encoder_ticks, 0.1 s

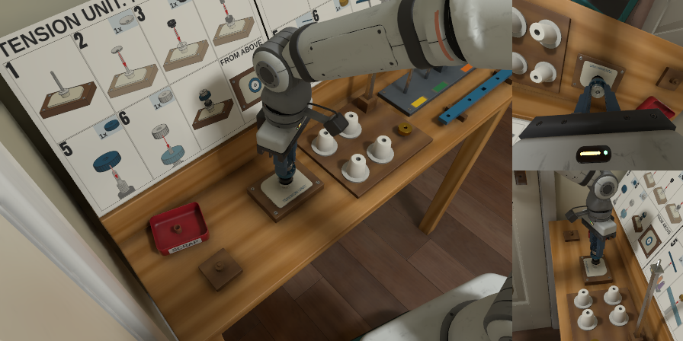R joints -24 11 115 0 55 167, 457 175 94, -1 0 -100, -60 80 0, 24. Torso joints 323. Camera 53 379 676, 56 -21 -80, -41 -91 -6
1778,2170,3351,2049,2676,3947,24,323

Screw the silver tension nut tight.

1778,2170,3350,2049,2676,3929,18,323
